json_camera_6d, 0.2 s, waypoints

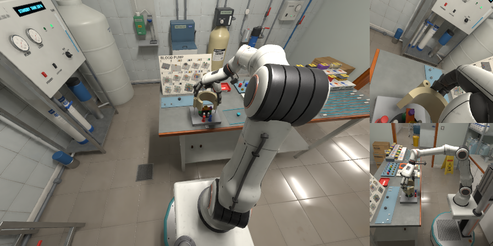R 142 -158 772, 2 61 79, -92 -30 25, 131, tips 21 -11 177, 34 142 178, 9 142 179, -15 61 80, -31 59 72. Base. Camera 671, 0 -64 -77
{"arm": {"position": [0.142, -0.158, 0.772], "rotation": [-0.394, 0.730, -0.558, -0.919, -0.302, 0.253], "gripper": 0.131, "thumb": [0.021, -0.011, 0.177], "index": [0.034, 0.142, 0.178], "middle": [0.009, 0.142, 0.179], "ring": [-0.015, 0.061, 0.080], "little": [-0.031, 0.059, 0.072]}, "base": [0.000, 0.000, 0.000]}

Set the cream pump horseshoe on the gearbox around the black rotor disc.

{"arm": {"position": [0.142, -0.156, 0.775], "rotation": [-0.393, 0.731, -0.557, -0.919, -0.303, 0.251], "gripper": 0.116, "thumb": [0.022, 0.021, 0.181], "index": [0.033, 0.124, 0.181], "middle": [0.008, 0.127, 0.179], "ring": [-0.014, 0.061, 0.079], "little": [-0.030, 0.059, 0.072]}, "base": [0.000, 0.000, 0.000]}
